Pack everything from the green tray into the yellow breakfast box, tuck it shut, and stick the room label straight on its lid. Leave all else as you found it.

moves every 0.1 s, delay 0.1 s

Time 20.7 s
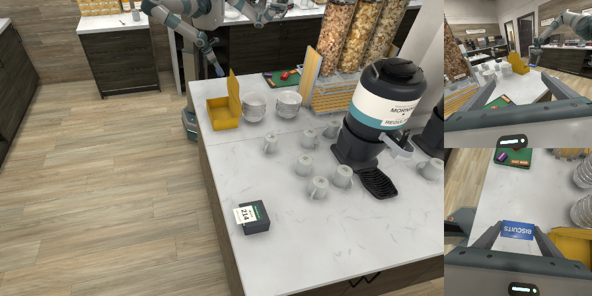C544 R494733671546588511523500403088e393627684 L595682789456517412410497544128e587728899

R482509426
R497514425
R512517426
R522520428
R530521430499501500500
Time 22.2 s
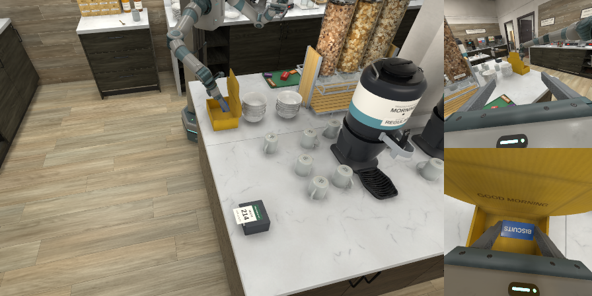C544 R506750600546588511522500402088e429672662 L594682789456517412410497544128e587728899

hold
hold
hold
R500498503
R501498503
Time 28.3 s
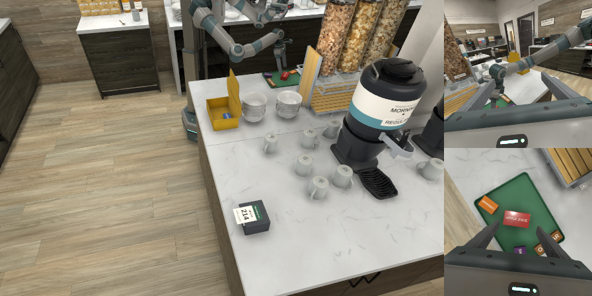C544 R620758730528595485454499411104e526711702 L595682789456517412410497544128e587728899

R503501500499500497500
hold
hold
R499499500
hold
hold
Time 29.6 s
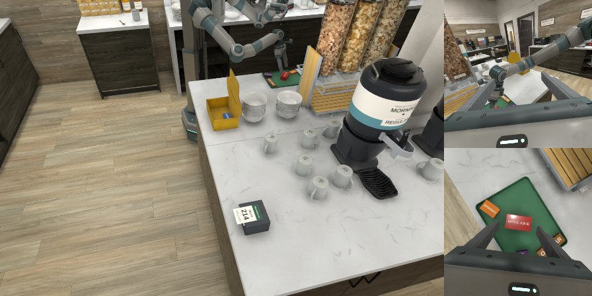C544 R621759730530594484454500411104e525711702 L595682789456517412410497544128e587728899

R507528494
R507526494
R505521496
R503515497
R501507498
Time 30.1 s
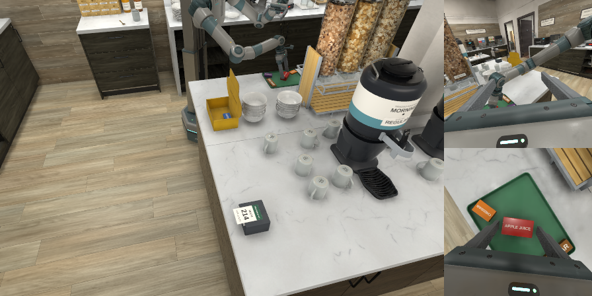C544 R624770728530594484454500411104e525715705 L595682789456517412410497544128e587728899

R500502499500500500477
hold
hold
hold
R499496500
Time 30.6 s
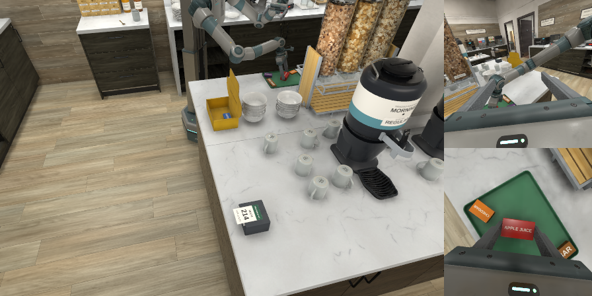C544 R624772727530594484454500411083e525715705 L595682789456517412410497544128e587728899

R498484499
R495470497
R482463489500498499500
R465466480500496500500
R450473472500494500500
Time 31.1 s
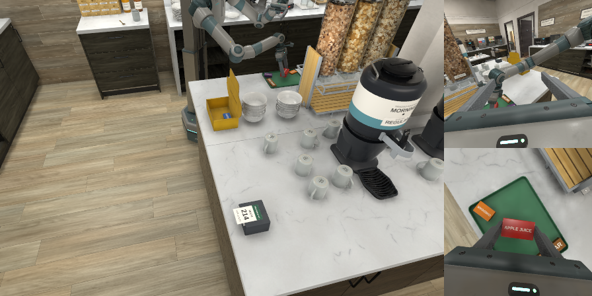C544 R619761724531594485456500410083e522711699 L595682789456517412410497544128e587728899

R440480469500493500500
R434484468501493500500
R431486471501493501500
R431485473500494501500
R430485475500494501500
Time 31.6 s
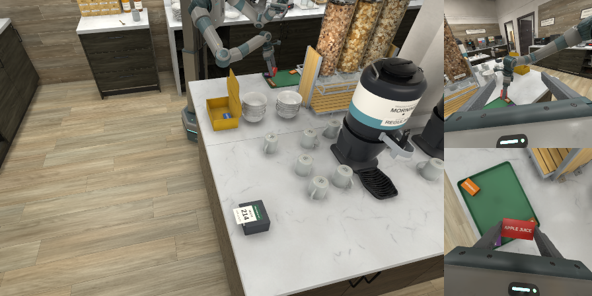C544 R590753711533594488466500406083e496709679 L595682789456517412410497544128e587728899

R430485475500494501500
R430485475500494501500
R430486476500494501500
R430486476500494500500
R429486476501494500500
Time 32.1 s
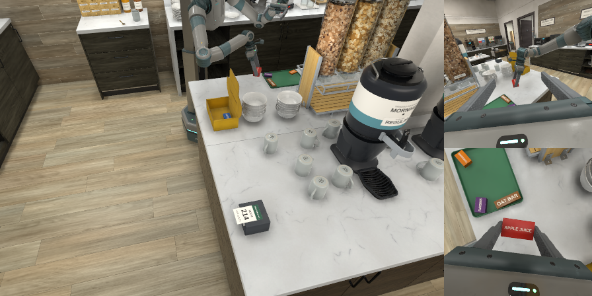C544 R559747699534594491475500403083e463699666 L595682789456517412410497544128e587728899

R429486476501494501500
R430486475500494501500
R431487474500494501500
R432487473500494501500
R433487471500494500500
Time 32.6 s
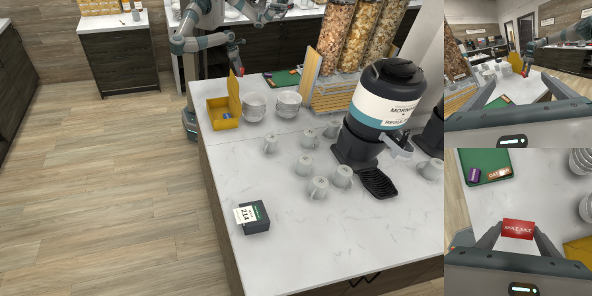C544 R528741687534594495485500401083e425671664 L595682789456517412410497544128e587728899

R434488469500493500500
R435489466500493500500e447413531
R438489462500493500500
R441491459500494500500
R445493453499493500500
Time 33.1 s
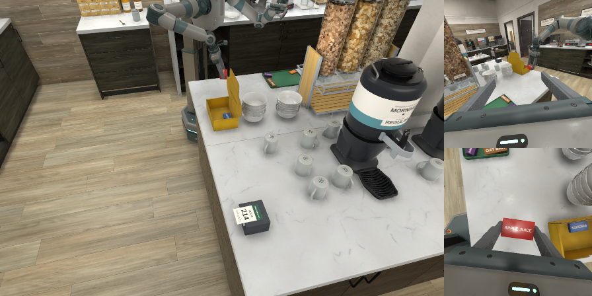C544 R499737671534594499495501400083e401633677 L595682789456517412410497544128e587728899

R449496448499493501500
R457499442499492501500
R465502438500492501500
R476506434500492500500
R487509432499492500500
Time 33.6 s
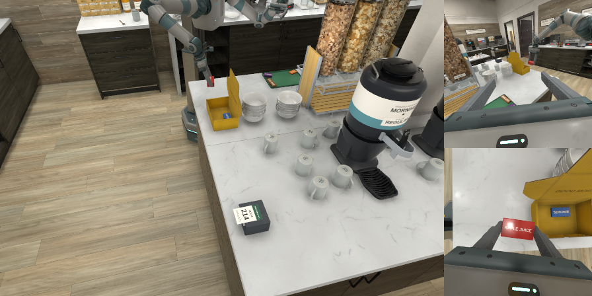C544 R480737644534594503507501400083e396630682 L594682789456517412410497544128e587728899

R498513431499492500500
R508514432499493501500
R517516433499494501500
R522517435499494500500
R525517442499495500500
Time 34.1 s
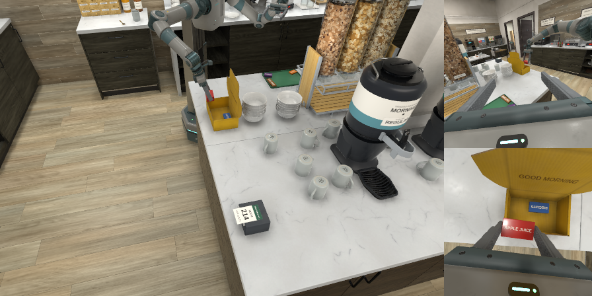C544 R484744612534594507518501402083e409653669 L595682789456518412410497544128e587728899

R525516451499496500500
R520512466
R514507480498499501500e532524491
R507502492e517509496
R502499498
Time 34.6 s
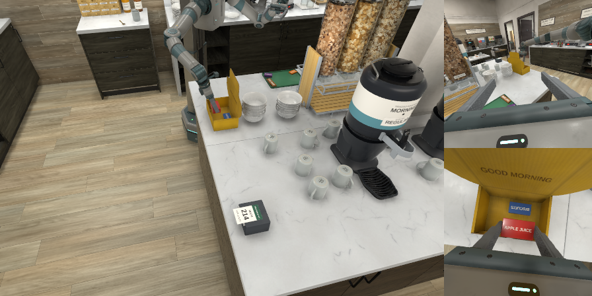C544 R492749596533594508522501402083e426669663 L595682789456517412410497544128e587727899

hold
hold
hold
hold
hold
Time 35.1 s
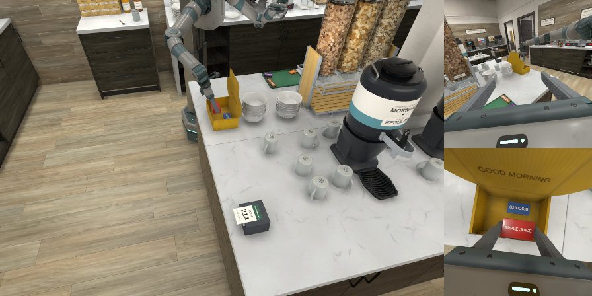C544 R492750596533594507522500402083e426669663 L595682789456517412410497544128e587727899

R500497503
R500497503
R501497503
hold
R500498502
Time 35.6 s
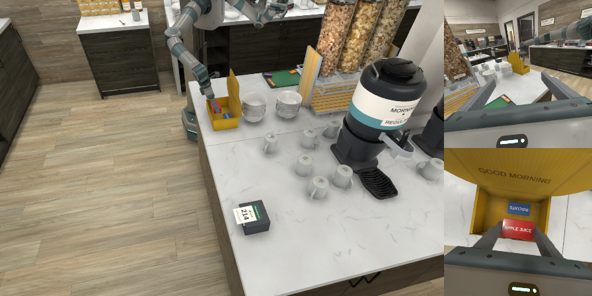C544 R492749596533594507522500402083e426669663 L595682789456517412410497544128e587727899

hold
hold
R502511502
R505525503
R508537504
R507539503
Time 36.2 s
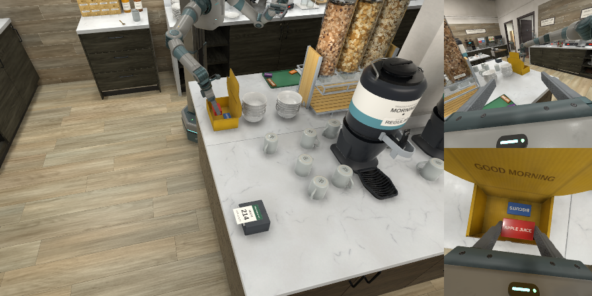C544 R493755597533594508522500402083e427671663 L594682789456517412410497544128e587727899

R505535503
R503529502
R501520502
R501514502
R500506502
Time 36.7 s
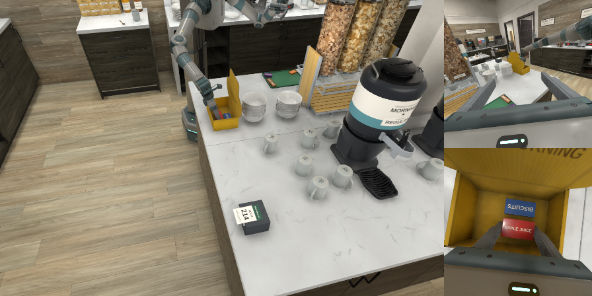C544 R495771597533594507522500402083e433680663 L595682789456517412410497544128e587727899

R499502502500500500510
hold
hold
hold
R499496501
R497483501
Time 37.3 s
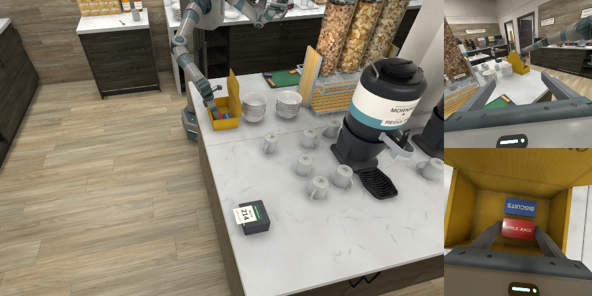C544 R495772597533594508522500402093e433680663 L595682789456517412410497544128e587727899

R495467500
R491452501
R488446505500500499497
R481450519500501500497
R476457535
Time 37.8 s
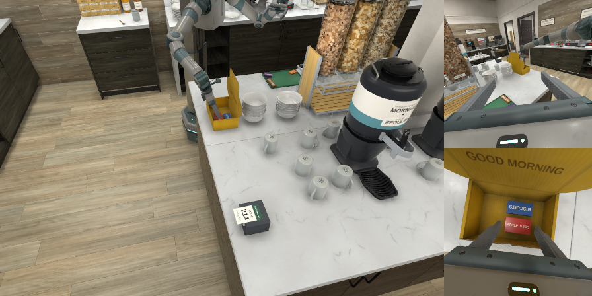C544 R492755598533594507522500402090e423668664 L595682789456517412410497544128e587727899

R470466551500502500500e446443519
R468471560501503499497
R471476567501504499500
R478479571501504499497
R489483573501504500500
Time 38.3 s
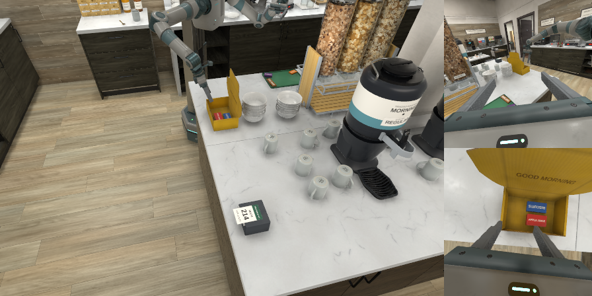C544 R480742618533594505518499402087e404646673 L594682789456517412410497544128e587728899

R498485574502504500497
R511489573502504500500
R522493571501505500497
R535498566501505499500e510489497
R544502562501505499497e516504487
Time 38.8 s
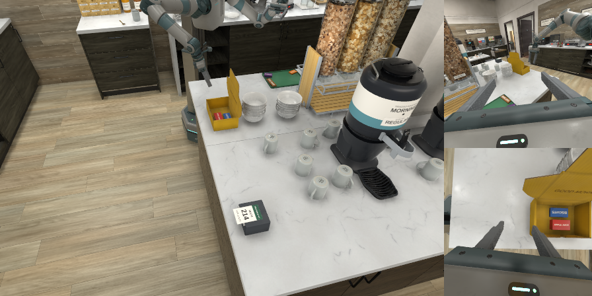C544 R483736654533594502510499400078e397625683 L594682789456517412410497544128e587728899

R551505556501504499500e521523478
R555508551501504499497e525541472
R558510546501505499500
R560511542501505499500
R560511539500505499500
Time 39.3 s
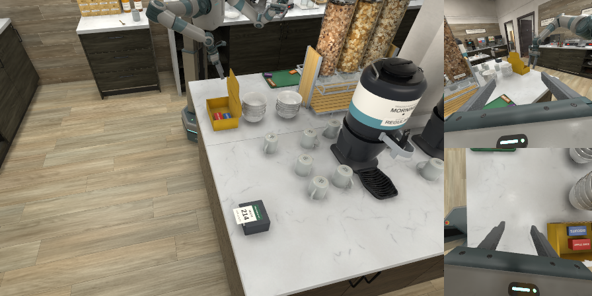C544 R507740677534594501503500400072e408645670 L595682789456517412410497544128e587728899

R560512537500504500495
R562513536500504500500
R563514535500504500500e573594493
R564515535500505499500e578581501
R564515536500505499495
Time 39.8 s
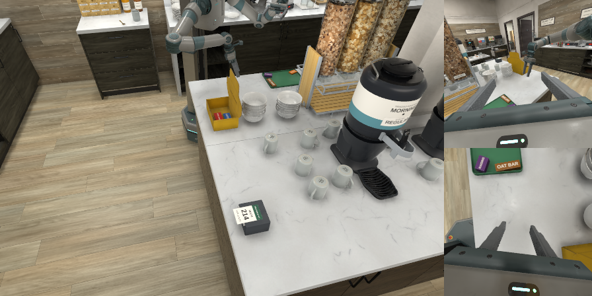C544 R535746693534594499496500400067e437687664 L595682789456518412410497544128e587728899

R563515537500504500500
R562515538499504500497
R561515540499504500500
R559515542499504499497
R556514546500505499500
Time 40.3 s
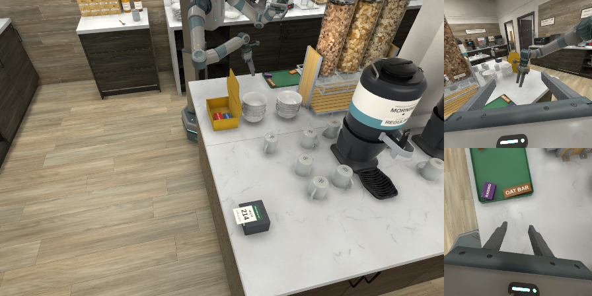C544 R564754710533594496489500401056e473711673 L595682789456518412410497544128e587728899

R552513549500505499500
R544511550500505499500
R535508549500504499497
R523505539500503500500
R513502526500502500500
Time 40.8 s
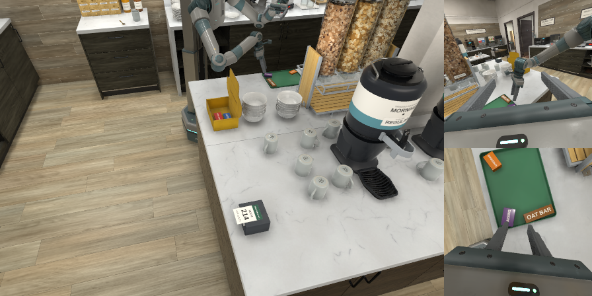C544 R585759729533594494482500402053e496720687 L595682789456517412410497544128e587728899

R505501512
hold
R499499500500500499500
R498499500
hold
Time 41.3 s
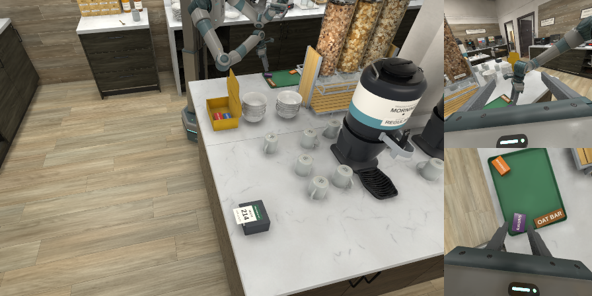C544 R588760736533594493480500402053e502722691 L595682789456517412410497544128e587728899

R499500500
R505509499
R512519498500499500500
R514526498
R512527498
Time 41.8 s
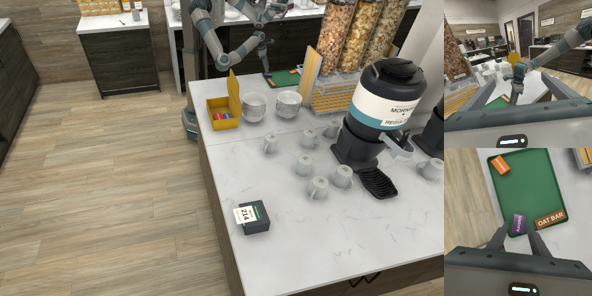C544 R590763736533594493480500402053e502723692 L595682789456517412410497544128e587728899

R508522499
R505516499
R503509499
R500503500500499500486
R499500500
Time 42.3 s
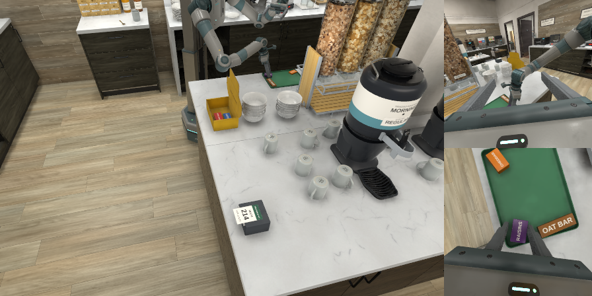C544 R594773735533594494481500402053e502726695 L595682789456517412410497544128e587728899

R499497500500500500500
R498485499
R496471497
R484466487500499499500
R469470476500498500500
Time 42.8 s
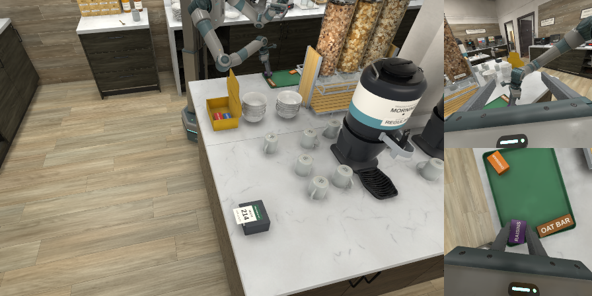C544 R594769735533594494481500402041e502724694 L595682789456517412410497544128e587728899

R454479464500497500500
R445485458500496500500
R440490456500496500500
R439490457500496500500
R439490459500496501500
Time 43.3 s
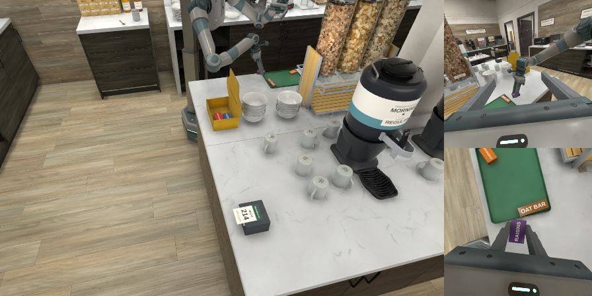C544 R572759718534594495487500401041e475714676 L595682789456517412410497544128e587728899

R438489460500496501500
R438488461500496501500
R437488461500496500500
R437487462500496500500
R437487462500496500500
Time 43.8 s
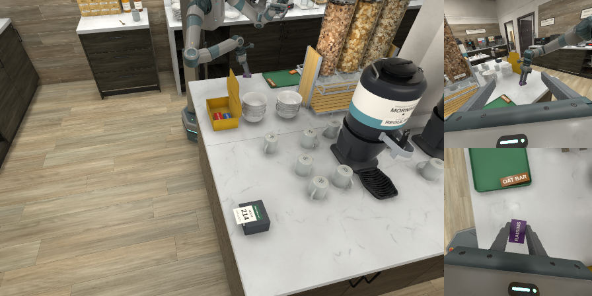C544 R547754701534594497492500400041e447699667 L595682789456517412410497544128e587728899

R437486463500496501500
R437486462500495501500
R438486461500495501500
R439486460500495500500e459404518
R441486457500495500500e467415523
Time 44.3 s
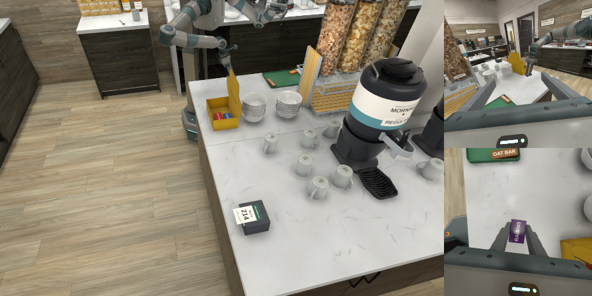C544 R515748681534594500501500400041e412651668 L594682789456517412410497544128e587728899

R443487454500494500500e476430524
R448489449500494500500e481449522
R453492444499494500500e484471517
R463496438499493500500
R472501434500493500500
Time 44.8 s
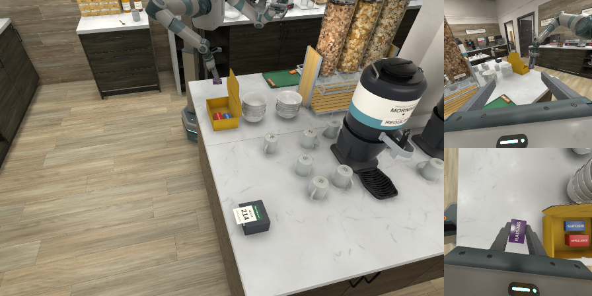C544 R491744658534594503509500400041e402630677 L595682789456517412410497544128e587728899

R486506432500493501500
R497511432500493501500
R508513437499494501500
R514514445499495500500
R513511461499497500500
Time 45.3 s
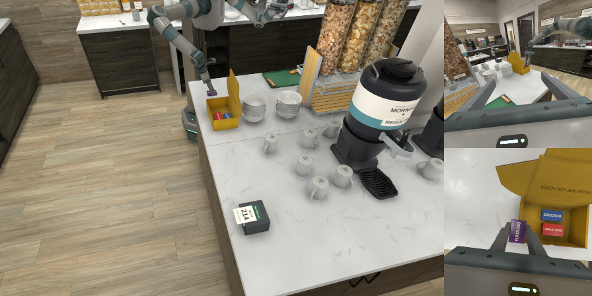C544 R487747630533594507519501402041e406643672 L595682789456518412410497544128e587728899

R509507476
R505503490
hold
hold
R500499501
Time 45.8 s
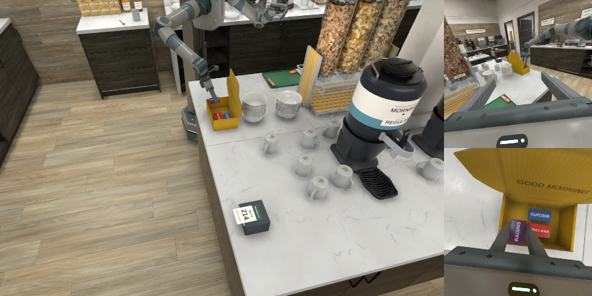C544 R491751618533594508521500402041e412654668 L595682789456517412410497544128e587728899

hold
R500500501
R502510502500499500500
R505523503
R507535503
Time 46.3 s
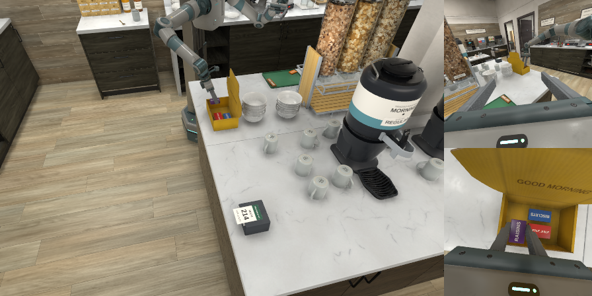C544 R492755618533594508522500403041e413657667 L594682789456517412410497544128e587728899

R507540503
R506537503
R504530503
R502522503
R500515502
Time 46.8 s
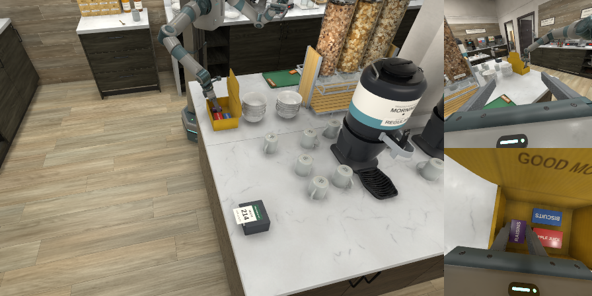C544 R494770619533594508522501403041e417665666 L595682789456517412410497544128e587728899

R499508501
R499502501499500500509
hold
hold
hold
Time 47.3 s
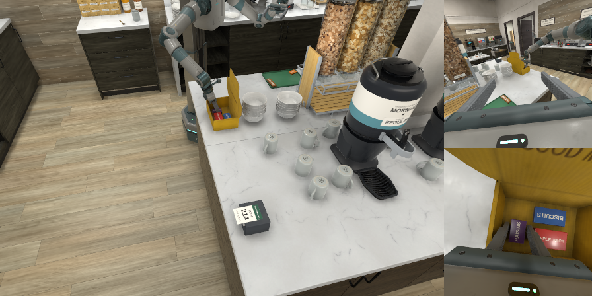C544 R494773619533594508522500403050e418668665 L595682789456517412410497544128e587728899

R499497501
R497485500
R495469500
R492453501
R490446505500500500504
R485451522
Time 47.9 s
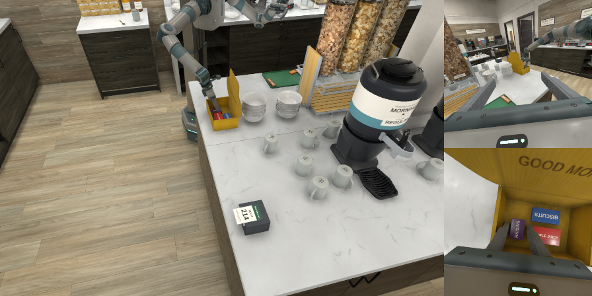C544 R492762619533594507522500402050e414658667 L595682789456517412410497544128e587728899

R481461541501499500508
R479473559e472449520
R482481569501499499506e476452521
R490487575500498499500e483459519
R500492576501498500507
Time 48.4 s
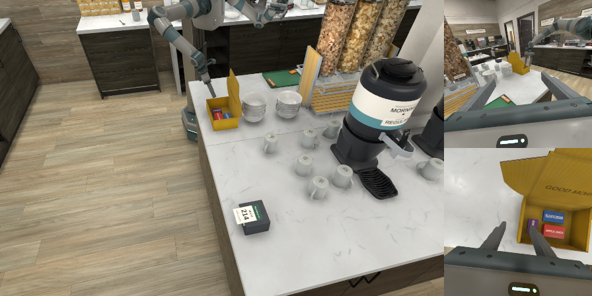C544 R485748637533594507523499403066e404639674 L594682789456517412410497544128e587728899

R514495575501498500500
R526498572501498500506
R538501567
R547504561501498499506
R554506555
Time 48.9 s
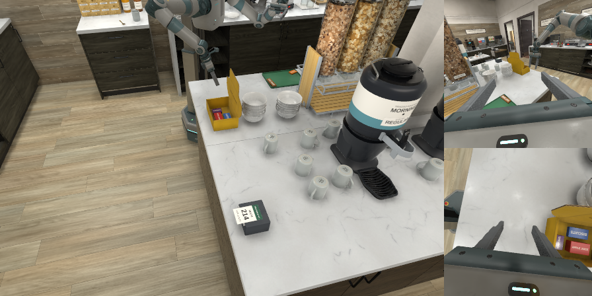C544 R492746669532594508526499403079e405629676 L595682789456517412410497544128e587728899

R558507548501499499506
R561508542501499500500
R563509536500499500506
R565509533500499500500e553604489
R567509530500499499505
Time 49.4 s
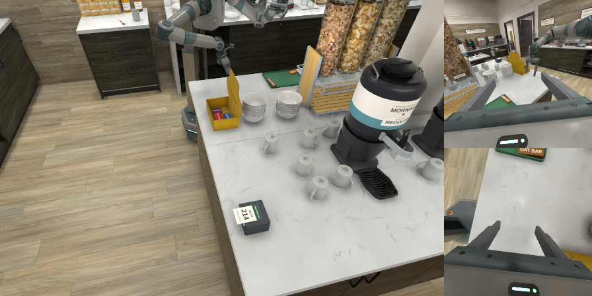C544 R522750692532594510528500404097e422674665 L594682789456518412410497544128e587728899

R569510529
R570511526500498500506
R571510524
R572509521499498500506
R572509520
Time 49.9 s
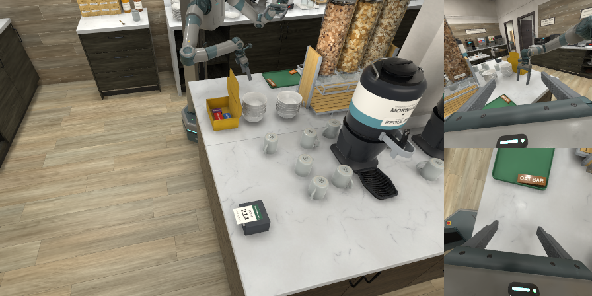C544 R551755702532594511530501405108e449700667 L595682789456518412410497544128e587728899

R572509518499499499505
R568508515500499499500
R562506512500499499500
R546504508
R530502505499499499500
